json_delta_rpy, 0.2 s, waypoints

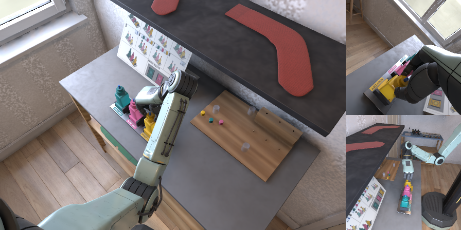R 434 374 133, 0 0 -100, -45 89 0, 16, tips 20 31 148, 20 79 150, 8 53 87, -13 48 78. Base. Camera 237 -91 888, 30 46 -83, 83 -56 -1

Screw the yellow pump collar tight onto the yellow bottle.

{"arm": {"position": {"x": 0.9, "y": -0.5, "z": -0.1}, "rotation": {"roll": 0.0, "pitch": 0.0, "yaw": -14.0}, "grip": 0.01, "thumb": {"thumb_x": 1.0, "thumb_y": 16.0, "thumb_z": -4.0}, "index": {"index_x": 2.0, "index_y": -16.0, "index_z": -4.0}, "middle": {"middle_x": 0.0, "middle_y": 0.0, "middle_z": -4.0}, "ring": {"ring_x": 0.0, "ring_y": 0.0, "ring_z": -4.0}}}
